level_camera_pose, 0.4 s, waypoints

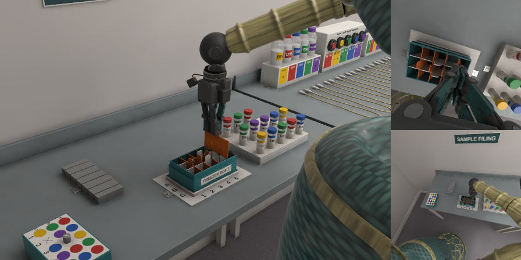R 63 529 1090, 0 100 0, 73 0 68, 1. Base. Camera 669, 1 44 90, 100 -3 0
R516632522500600500573500568001 B500500500

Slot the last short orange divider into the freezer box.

R516643522500600500573500568000
